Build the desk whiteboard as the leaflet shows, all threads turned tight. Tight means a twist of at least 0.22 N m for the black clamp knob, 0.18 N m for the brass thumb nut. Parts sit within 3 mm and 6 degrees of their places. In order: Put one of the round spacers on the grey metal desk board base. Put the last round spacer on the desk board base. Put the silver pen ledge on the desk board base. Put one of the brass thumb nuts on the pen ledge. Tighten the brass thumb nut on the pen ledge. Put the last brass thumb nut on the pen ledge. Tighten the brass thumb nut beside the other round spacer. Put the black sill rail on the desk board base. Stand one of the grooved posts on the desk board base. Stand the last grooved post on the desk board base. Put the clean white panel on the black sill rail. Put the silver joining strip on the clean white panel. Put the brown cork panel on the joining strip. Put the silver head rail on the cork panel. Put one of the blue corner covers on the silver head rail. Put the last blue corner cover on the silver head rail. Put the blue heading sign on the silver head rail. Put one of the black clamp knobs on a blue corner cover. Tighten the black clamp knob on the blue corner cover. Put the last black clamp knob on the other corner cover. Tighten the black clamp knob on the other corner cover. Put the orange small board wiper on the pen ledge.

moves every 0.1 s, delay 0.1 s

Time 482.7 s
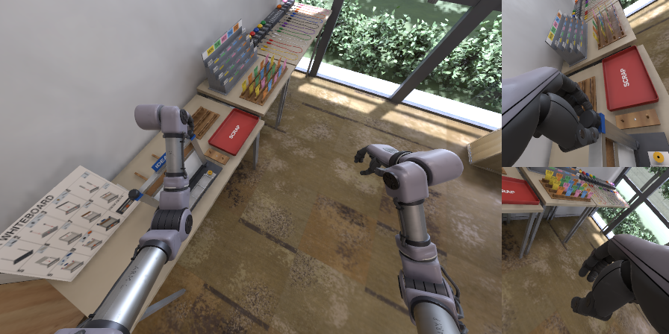C563 R601636318500600500499500600033t515523624i523570625m505571625r489540566l473537559e611632226 L435643362499600500470499405027t515474624i522432625m505432625r488459557l473461552e441626267 E500563

L499500501500555499500
L499499500500555499500
L500499500500546499500t500490498i500504499m500504499r500499500
L500499500500524499500t500498500i500501500m500501500r500500501
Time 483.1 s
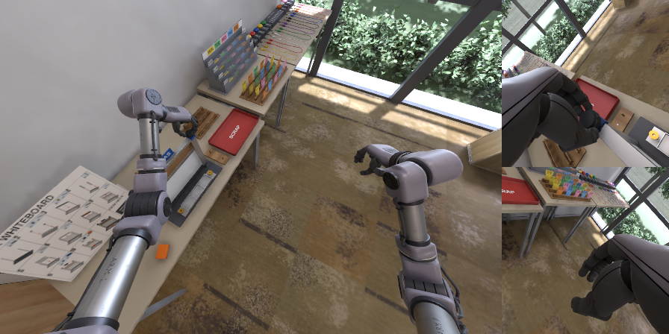C563 R601636318500600500499500600033t515523624i523570625m505571625r489540566l473537559e611632226 L434643362499600500415499447027t515474624i522432625m505432625r488458556l472461551e432615274 E500563

L500499500500499499500t500501500i500499500m500499500
L500500500499473500500r500501500
L500500500499455500500i500499500m500499500
L501501500500449500500t500501500i500499500m500499500
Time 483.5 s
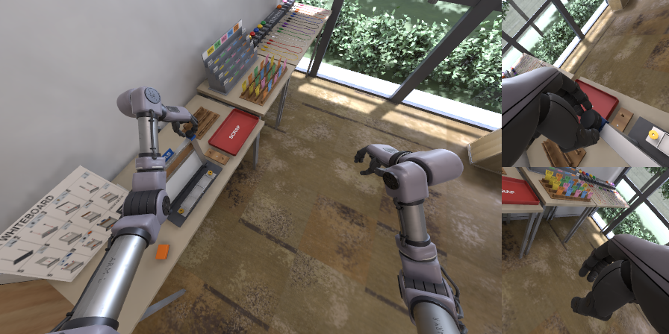C563 R601636318500600500499500600033t515523624i523570625m505571625r489540566l473537559e611632226 L434643362499600499424499435030t515476624i523430625m505431625r488459557l472461551e432614275 E500563

L501501500501447500500t500504500i500497500m500496500
L501500500501446500500i500497500
L500500500500447500500r500500502l500501502
L500500501499446501500r500501505l500501504
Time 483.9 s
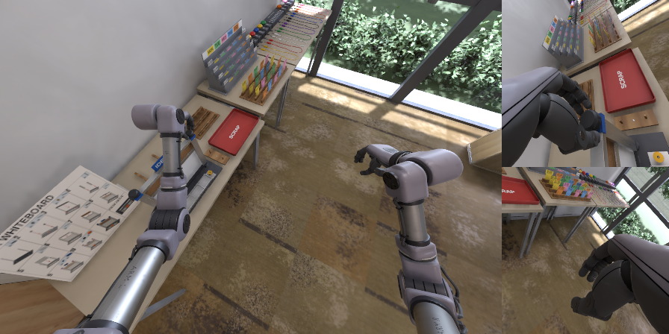C563 R601636318500600500499500600033t515523624i523570625m505571625r489540566l473537559e611632226 L434643362501600500495500400037t515479624i523427625m505427625r488459557l472461551e443627266 E500563

L500501501499446501500t500496500i500502500m500502500r500501509l500502508
L501500501500447501500t500494500i500504500m500504500
L501500500500447501500i500504500m500504500
L501500501499447501500t501500500i500504500m500504500
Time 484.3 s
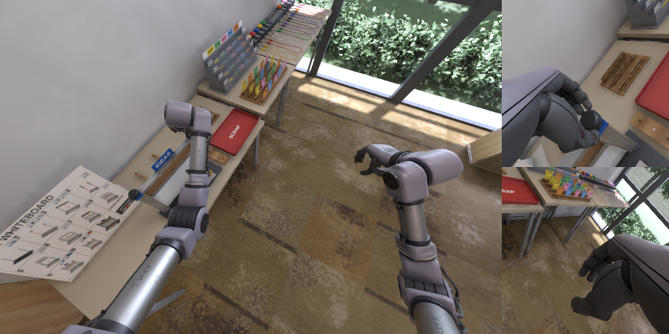C563 R601636318500600500499500600033t515523624i523570625m505571625r489540566l473537559e611632226 L434643362501600501569499428031t514476625i523430625m505430625r489460565l473463559e457625268 E500563

L501500501499453501500t501496499i500501500m500501500
L500499500499474502500t502488497i500504499m500503499r500500497l500500498
L500499499499491501500t502480495i500507498m500506497
Lt502480495m500507497r500500497l500500497
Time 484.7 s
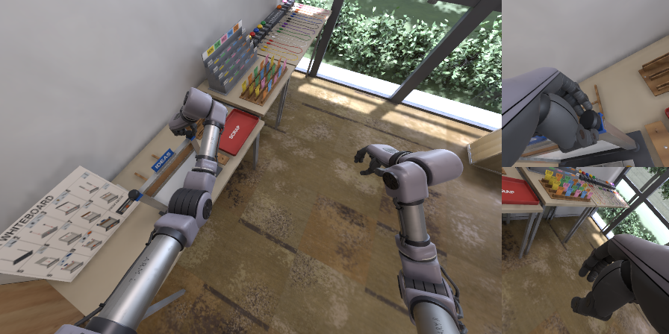C563 R601636318500600500499500600033t515523624i523570625m505571625r489540566l473537559e611632226 L435643362500600500597500474028t514474624i522431625m505432625r489460564l473463558e461613275 E500563

Lt502481495i499510498m500508498r500500497
L499500500500507500500m500508498l500500498
L499500500500527500500r500500497l500500498
L499500500500546500500t501483496i499509498m500507498r500499497l500500498
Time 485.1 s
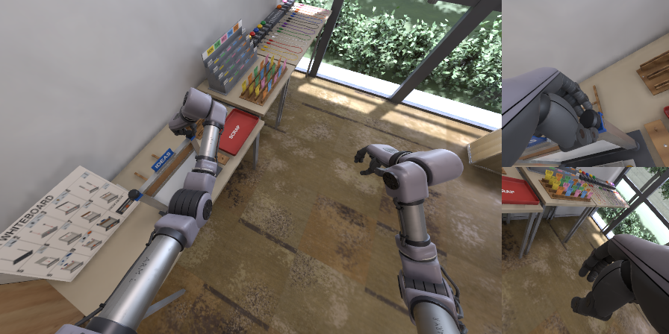C563 R601636318500600500499500600033t515523624i523570625m505571625r489540566l473537559e611632226 L435643362500600500594500465026t515473624i522432625m505433625r489460561l473463556e461614275 E500563

L499500500500553500500t501485496i499507498m500505498l500500498
L499500500500554500500t501487496r500499497l500499498
L499500500500553500500t500488497i500506499m500504499l500499498
L499500500500555500500r500499498
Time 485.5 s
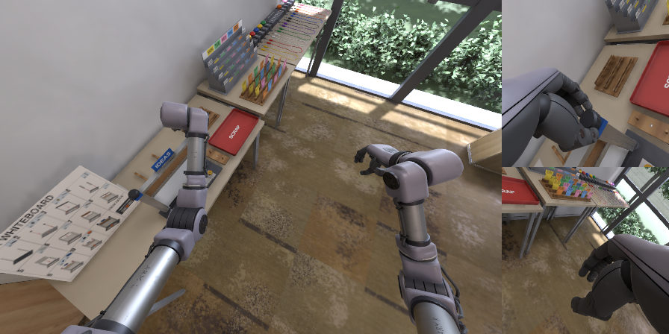C563 R601636318500600500499500600033t515523624i523570625m505571625r489540566l473537559e611632226 L435643362500600499542500409027t515474624i522432625m505433625r488459557l473462553e456626267 E500563

L499500500500554499500t500486496i500507498l500499499
L499500500500555499500m500505498r500499499l500499499
L500500500500554499500t500487497
L500500500500555499500t500485496l500499499
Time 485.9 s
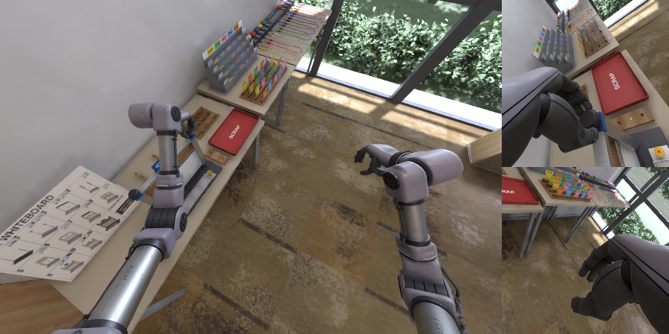C563 R601636318500600500499500600033t515523624i523570625m505571625r489540566l473537559e611632226 L435643362499600500463499407027t515474624i522431625m505433625r488457556l473461552e441626267 E500563

L499499500500556499500t501483496i499509498m500506498
L499499500500548499500t501488498i500506499m500504499
L500499500500526499500t500497500i500501500m500501500
L500499500499501499500t500501500i500500499m500499500l500501501
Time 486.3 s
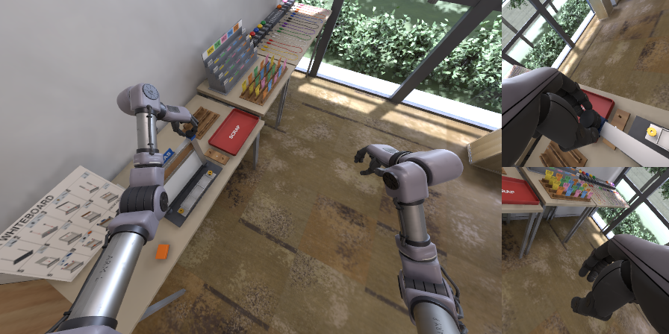C563 R601636318500600500499500600033t515523624i523570625m505571625r489540566l473537559e611632226 L434643362499600501409500457027t515474625i522431625m505432625r488457555l472460551e431609278 E500563

L500500500499476499500i500500499
L500500500500457500500t500501500i500499500m500499500
L501501499500449500500t500501500
L501501500500447500500t500504500i500496501m500497500
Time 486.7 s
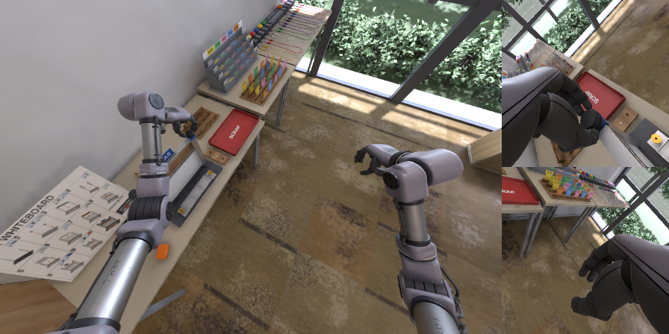C563 R601636318500600500499500600033t515523624i523570625m505571625r489540566l473537559e611632226 L434643362500600500445500416031t514476625i523429625m505431625r488457555l473461552e435623270 E500563

L501500501500447500500i500497500
L501500500500446500500i500499500m500497500r500500501
L500501500500445501500r500502505l500501503
L500501501500446501500t501496500i500502500m500502500r500503510l500501508
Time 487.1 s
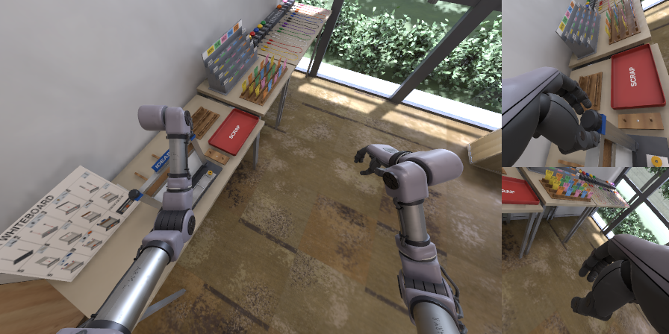C563 R601636318500600500499500600033t515523624i523570625m505571625r489540566l473537559e611632226 L434643362501600500514500401037t514479624i523427625m505428625r488457556l473461552e447628266 E500563

L501500501499447501500t501494500i500505500m500505500
L501500501499447501500
L501500501499447501500t500499500i500502500m500501500r500500502l500500501
L501500501499452501500t501493498i500501499m500501499
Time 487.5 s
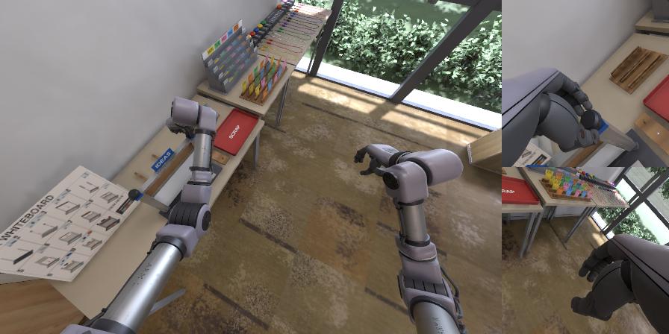C563 R601636318500600500499500600033t515523624i523570625m505571625r489540566l473537559e611632226 L434643362501600500581499442030t514476625i522431625m505432625r489460565l473462560e459623269 E500563

L500499500499471502500t502486496i500505498m500504498r500500498l500500497
L500499500499495501500t503479494i499508498m500508497r500500497
L499500500500523500500r500500497
L499500500500544500500t502481495i499508498m500508497r500500497l500500498
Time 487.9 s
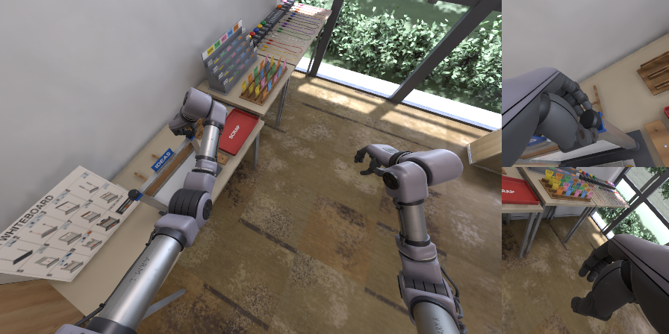C563 R601636318500600500499500600033t515523624i523570625m505571625r489540566l473537559e611632226 L435643362500600500594500467027t515474624i522432625m505432624r489460564l473462557e461613275 E500563

L499499500500553500500r500500497l500500498
L499499500500555500500m500508498r500500497l500500498
L499500500500554500500r500500497l500500498
L499500501500554500500
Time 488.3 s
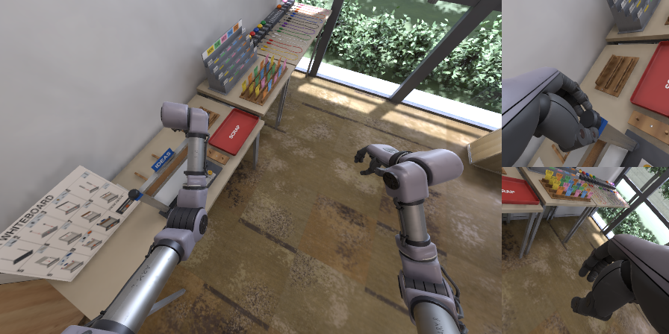C563 R601636318500600500499500600033t515523624i523570625m505571625r489540566l473537559e611632226 L435643362500600500544500410026t515473624i522432625m505432625r489460560l473462555e456626267 E500563

L499499501500555500500r500499498l500499498
L500499500500556500500
L500500500500554499500
L500500500500555499500t501482495r500499499l500499498
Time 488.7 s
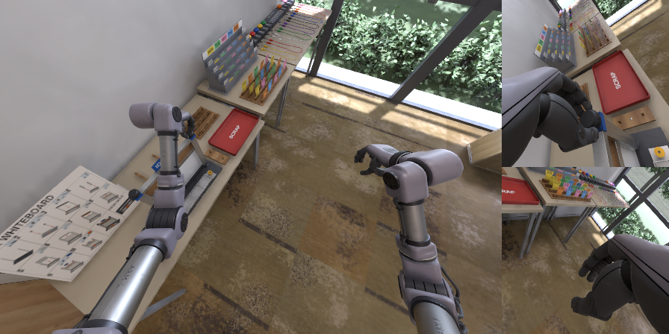C563 R601636318500600500499500600033t515523624i523570625m505571625r489540566l473537559e611632226 L435643362499600500464499407026t515474624i522432624m505433625r488459558l473461553e441626267 E500563

L499499500500555499500
L500499500500550499500t500488497i500505499m500505498l500500499
L500499500500528499500t500496500i500502500m500502500l500500501
L500499500499504499500t500501500i500499500m500499500r500501501l500501502
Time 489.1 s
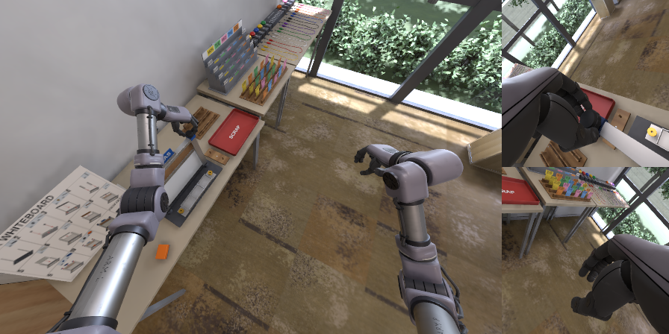C563 R601636318500600500499500600033t515523624i523570625m505571625r489540566l473537559e611632226 L434643362499600501411500455027t515474624i522432625m505432625r488458557l472461551e431611277 E500563

L500499500499478499500
L500500500500459500500i500499500m500499500
L501501499500450500500t500501500i500499500m500499500
L501501500500446500500t500503500i500497500m500497500
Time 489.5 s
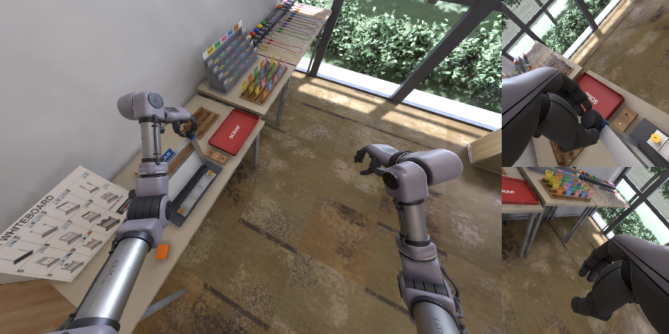C563 R601636318500600500499500600033t515523624i523570625m505571625r489540566l473537559e611632226 L434643362500600500435499424030t515475624i523430625m505431625r488459558l473461553e433618273 E500563

L501501501500446500500t501504500m500496500
L501500500500446500500m500497500r500500501l500500501
L500500500500446501500t500502500i500499500m500498500r500500504l500501503
L500500501500445501500t500498500i500500501m500502500r500501508l500501507
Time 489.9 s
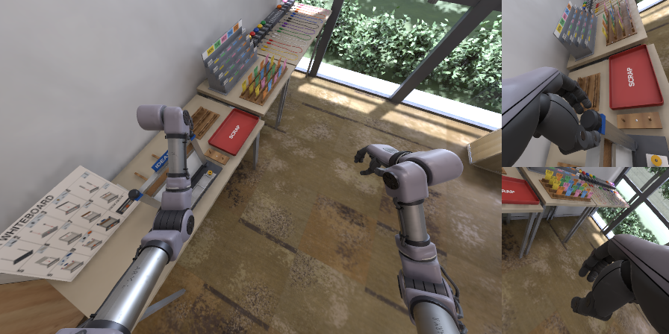C563 R601636318500600500499500600033t515523624i523570625m505571625r489540566l473537559e611632226 L434643362501600500511500401037t515479624i523427625m505427625r488459558l473461553e446628266 E500563

L501501501500446501500t500495500i500504500m500505500
L501500501499446502500t500495500r500500504l500500503
L501500501499446501500t500496500i500505500m500504500
L500499501500450501500t500498500i500500501m500501500
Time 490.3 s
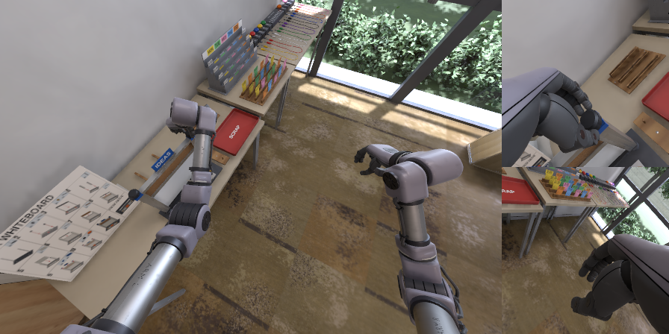C563 R601636318500600500499500600033t515523624i523570625m505571625r489540566l473537559e611632226 L434643362501600500580499440031t515476624i523430625m505431625r489460566l473462560e459623269 E500563

L499499500499469502500t501492498i500502499m500503498r500500499l500500499
L500499499499489501500t502484496i500506498m500506497r500500497l500500497
Lt503480494i499508497m500507497
Lt502485496i500506499m500506498r500500497
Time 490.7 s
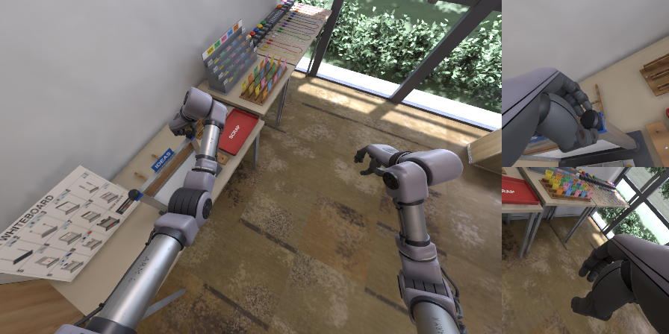C563 R601636318500600500499500600033t515523624i523570625m505571625r489540566l473537559e611632226 L435643362500600500597500475027t514474624i522432625m505433624r489460564l473462557e461613276 E500563

L499499501500504500500t502487497m500506499r500500497l500500498
L499500501500523500500t502486497i499507499l500500498
L500500501500543500500t502483496i499508498m500507498r500500497l500500498
L500500500500552500500t502481494i499508498m500508497l500499498
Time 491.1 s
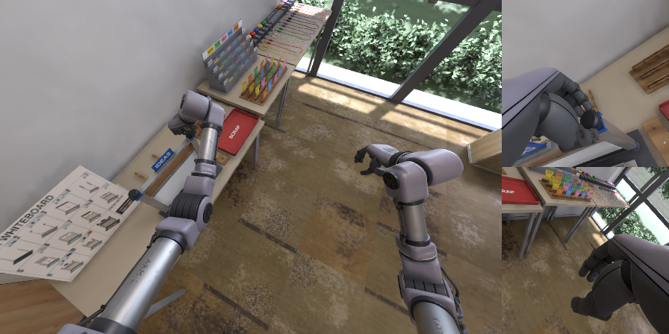C563 R601636318500600500499500600033t515523624i523570625m505571625r489540566l473537559e611632226 L435643362500600500589500454027t515474624i522432625m505434625r489460561l473462555e461616273 E500563

L500500500500555500500t502482495m500507498r500499497l500499498
L500500500500554500500t501484496i499507498m500506498l500499498
L500500500500554500500t501485496r500499498l500499498
L500500500500554500500r500499499
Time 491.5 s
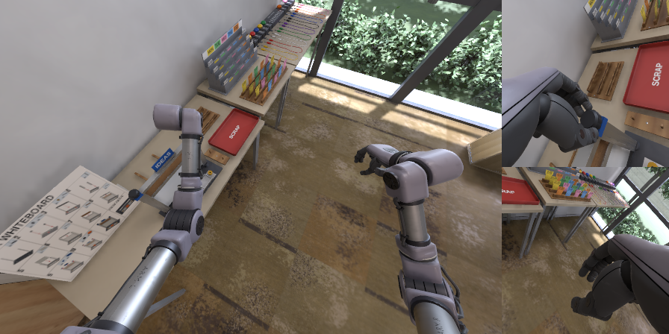C563 R601636318500600500499500600033t515523624i523570625m505571625r489540566l473537559e611632226 L434643362500600500526500404026t515474624i522432625m505433625r488459557l473461552e453627266 E500563

L500500500500555499500r500499499l500499499
L500500500500555499500r500499499l500499499
L500500500499554499500
L500500500499554499500
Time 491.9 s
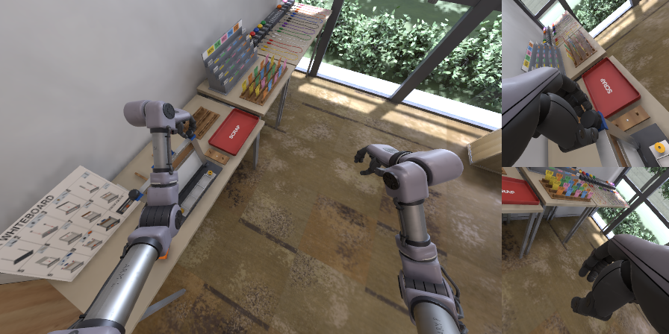C563 R600636318500600500499500600033t515523624i523570625m505571625r489540566l473537559e611632226 L434643362499600500447500415026t514474624i522432625m505433625r488458556l472460551e438625268 E500563

L500499500500551499500t501489497i500505499m500505498
L500499499500530499500t500496500i500502500m500501500
L501499499500507500500t499500500i500500499m500499500
L501500499500479500500t499501500i500500499
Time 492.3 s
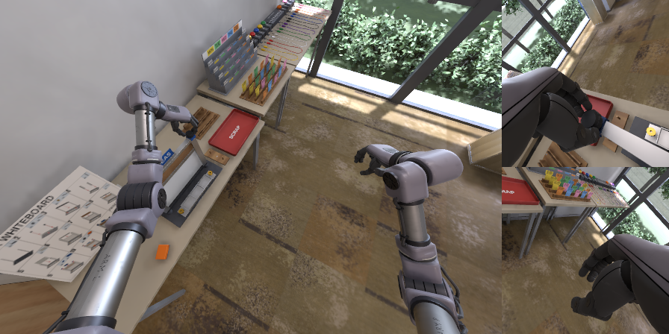C563 R600636318500600500499500600033t515523624i523570625m505571625r489540566l473537559e611632226 L434643362500600500409500457028t516475624i522431625m505433625r488458556l472460551e431608278 E500563

L501501499500458500500i500499500m500499500
L501501499500449500500t500501500m500499500
L500501500500447500500t500502500i500497501m500497500
L500500501500447500500t500503500i500497500m500496500
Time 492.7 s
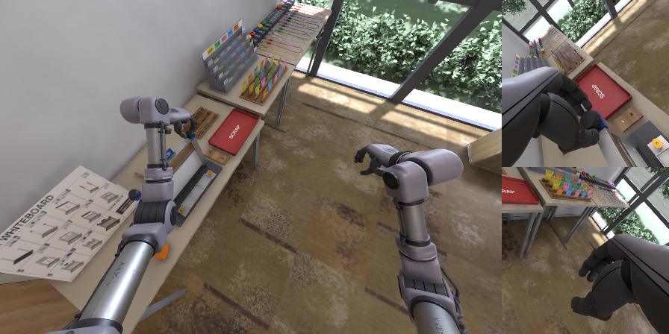C563 R601636318500600500499500600033t515523624i523570625m505571625r489540566l473537559e611632226 L435643362500600499460499409032t515477624i523429625m505431625r488458556l472460551e438625268 E500563

L500500500500447500500t500497500i500501500m500501500r500502510l501503509
L500500500501447501500t501495500i500505500m500504500
L500500500500446501500i500504500
L501500501500447501500t501499500i500499500m500499500
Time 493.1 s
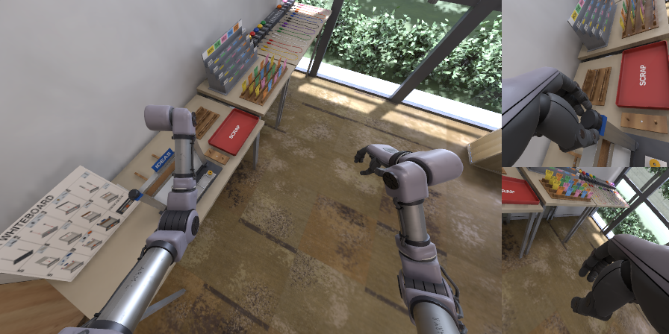C563 R601636318500600500499500600033t515523624i523570625m505571625r489540566l473537559e611632226 L434643362501600500528499404030t514475625i523430625m505431625r489460565l473463559e450628266 E500563

L500499501500451502500t501492498i500502499m500502499r500500499l500499499
L500499500500470502500t502484496i500506499m500506498r500500497l500500498
L500499501500494501500t502479494i499509498m500509497l500500497
L499499501500520501500r500500497
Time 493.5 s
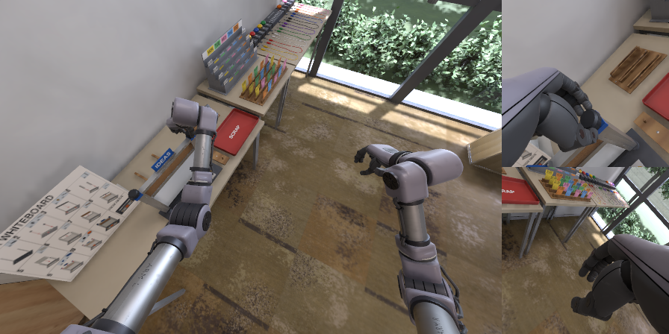C563 R601636318500600500499500600033t515523624i523570625m505571625r489540566l473537559e611632226 L435643362500600500574500433027t514474624i522431625m505432625r489460564l473463558e459623269 E500563

L499499501500541500500t503480494i499509498m500509497r500500497l500500498
L500499501500551500500l500500498
L500499501501552500500t501484496i499508498m500506498r500500497l500500498
L501499501501553500500t500482495i499509498m500506498l500500498
